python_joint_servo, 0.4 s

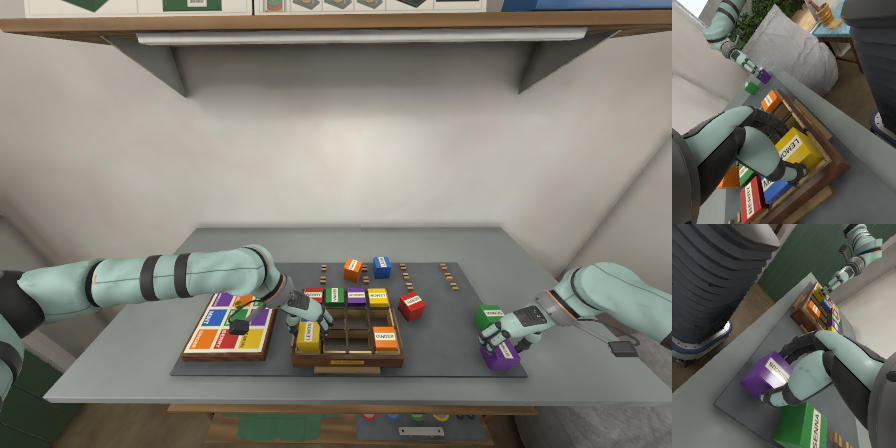R joints 36 81 -35 101 141 -82 -49, 420 -327 60, 0 0 -100, -1 100 0, 47, tips 13 8 105, 20 67 105, 6 68 105. L joints 77 62 -73 116 111 -55 -8, 418 78 85, 1 0 -100, -5 100 0, 41, tips 13 -10 105, 20 -64 105, 6 -64 105. Torso joints 236. Base. Camera 157 4 540, 83 5 -56, 6 -100 -1
right.servo_j([0.627, 1.413, -0.605, 1.764, 2.460, -1.439, -0.859])
right.gripper.move(0.047)
right.move_thumb(0.013, 0.008, 0.105)
right.move_index(0.020, 0.067, 0.105)
right.move_middle(0.006, 0.068, 0.105)
left.servo_j([1.340, 1.082, -1.273, 2.029, 1.934, -0.954, -0.142])
left.gripper.move(0.041)
left.move_thumb(0.013, -0.010, 0.105)
left.move_index(0.020, -0.064, 0.105)
left.move_middle(0.006, -0.064, 0.105)
torso.move(0.236)
base.move(0.000, 0.000, 0.000)

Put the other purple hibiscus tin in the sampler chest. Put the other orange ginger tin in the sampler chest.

right.servo_j([0.622, 1.415, -0.604, 1.767, 2.458, -1.435, -0.861])
right.gripper.move(0.028)
right.move_thumb(0.013, 0.012, 0.105)
right.move_index(0.020, 0.064, 0.105)
right.move_middle(0.006, 0.064, 0.105)
left.servo_j([1.305, 1.065, -1.284, 2.018, 1.885, -0.930, -0.153])
left.gripper.move(0.045)
left.move_thumb(0.013, -0.007, 0.105)
left.move_index(0.020, -0.067, 0.105)
left.move_middle(0.006, -0.067, 0.105)
